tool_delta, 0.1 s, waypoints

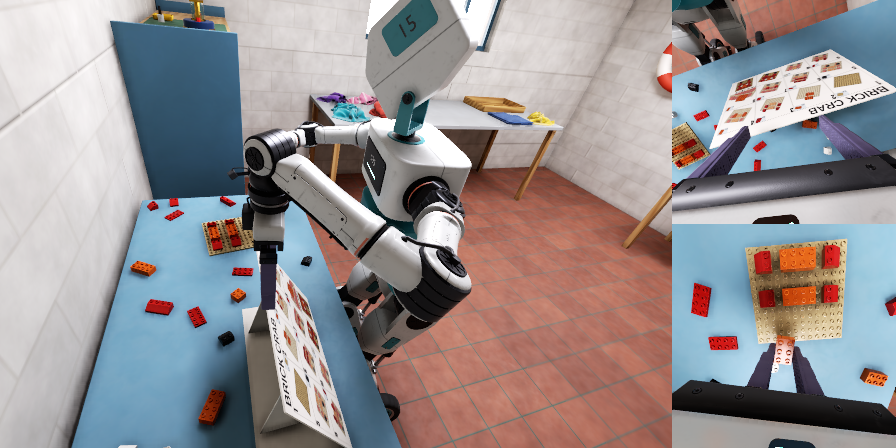R -192 701 959, 1 100 0, -22 0 97, 30. L -75 463 454, 0 100 0, 14 0 -99, 128. Base. Camera 1533, 7 58 81, 99 -12 0

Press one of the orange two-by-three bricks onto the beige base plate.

R546478513500501477470 L500501500500500500500 B500500500
